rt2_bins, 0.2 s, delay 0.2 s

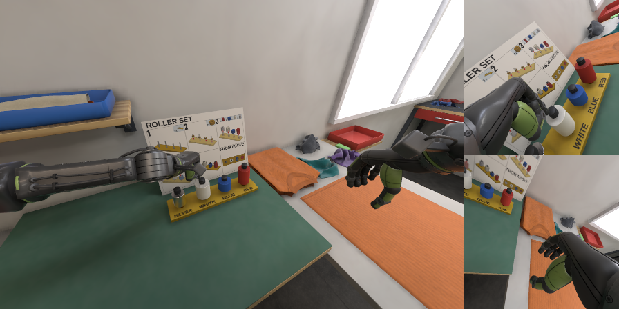R 379 -299 231, -1 0 -100, 100 9 -1, 49, tips 14 15 124, 21 79 125, 4 79 125, -13 80 122, -28 81 110. L 558 121 135, 31 -13 -94, -93 17 -33, 0, tips 21 -43 80, 19 -39 121, 6 -44 75, -10 -41 66, -23 -38 60. Base. Head 0 32. Camera 111 0 495, 85 0 -52, 0 -100 0

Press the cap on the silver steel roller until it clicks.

0 128 128 128 128 128 128 123 128 128 128 128 128 128 128 128 128 128 128 128 128 128 128 117 153 126 128 128 138 255 128 128 128 127 126 129 128 128 128 128 128 128 128 128 128 128 128 128 128 128
